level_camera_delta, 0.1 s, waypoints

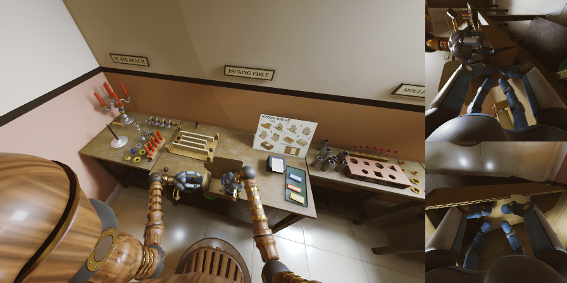R 92 948 411, -35 93 12, -51 -30 80, 38, tips 0 -27 177, 30 0 179, 0 30 179, -30 0 179. L -80 895 420, 94 33 6, -20 70 -69, 26, tips 0 23 179, 23 0 179, 0 -23 179, -22 0 179. Base. Camera 1755, 0 75 66, 100 0 0

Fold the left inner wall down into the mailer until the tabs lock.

R501517496500499502523t500477508i501500500m500500500r497493502 L533496509515525512501i501499501m500500500r500500500 B500500499
